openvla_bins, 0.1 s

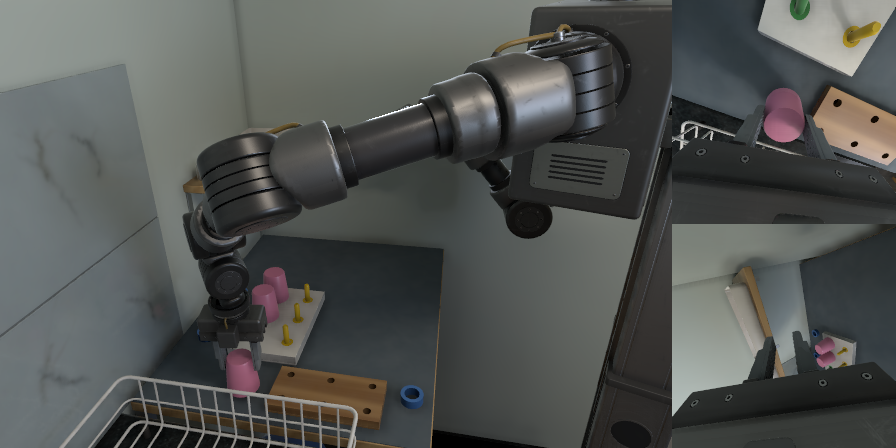R 101 -190 1203, -83 39 41, 51 81 27, 25. L -178 257 898, 3 87 50, 100 0 -6, 52. Base. Camera 1531, -3 -90 -44

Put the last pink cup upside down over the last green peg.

128 128 128 128 128 128 58 128 120 126 128 128 127 109 128 128 128
